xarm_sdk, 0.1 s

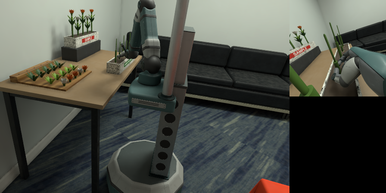R 378 -428 867, 84 -27 -48, -26 -96 9, 3, tips 18 34 106, 18 58 107, 7 44 67. Base. Camera -68 1117 1281, 11 -90 -43, -98 -18 11
arm.set_servo_cartesian([378.1, -428.0, 867.1, 169.6, -61.0, -6.1])
arm.set_gripper_position(24)
arm.move_thumb(17.5, 33.5, 106.1)
arm.move_index(18.3, 58.1, 107.5)
arm.move_middle(6.7, 44.3, 67.0)
base.move(0.0, 0.0, 0.0)

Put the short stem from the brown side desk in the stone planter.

arm.set_servo_cartesian([378.1, -428.1, 865.0, 169.6, -60.9, -6.3])
arm.set_gripper_position(0)
arm.move_thumb(17.6, 34.4, 105.0)
arm.move_index(18.4, 55.1, 106.4)
arm.move_middle(6.6, 44.4, 67.0)
